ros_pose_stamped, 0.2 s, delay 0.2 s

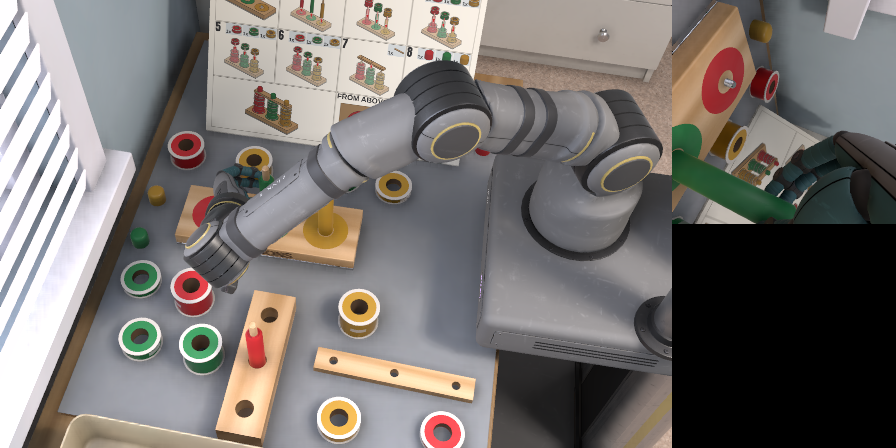R 496 27 890, -52 -68 -52, 79 -61 0, 15, tips 12 24 105, 20 52 105, 6 52 105. Base. Camera 296 720 1848, 8 -56 -83, -99 -16 2
pose: {position: {x: 0.4960, y: 0.0271, z: 0.8900}, orientation: {x: 0.783, y: 0.382, z: -0.440, w: 0.218}}
gripper: {position: 0.0152}
thumb: {thumb_x: 0.0118, thumb_y: 0.0242, thumb_z: 0.1047}
index: {index_x: 0.0202, index_y: 0.0520, index_z: 0.1050}
middle: {middle_x: 0.0063, middle_y: 0.0521, middle_z: 0.1050}
base: {forward: 0.0000, left: 0.0000, turn_left: 0.000}

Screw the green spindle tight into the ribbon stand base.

pose: {position: {x: 0.4954, y: 0.0287, z: 0.8895}, orientation: {x: 0.770, y: 0.404, z: -0.438, w: 0.229}}
gripper: {position: 0.0203}
thumb: {thumb_x: 0.0115, thumb_y: 0.0212, thumb_z: 0.1049}
index: {index_x: 0.0205, index_y: 0.0543, index_z: 0.1052}
middle: {middle_x: 0.0061, middle_y: 0.0543, middle_z: 0.1052}
base: {forward: 0.0001, left: 0.0000, turn_left: 0.000}
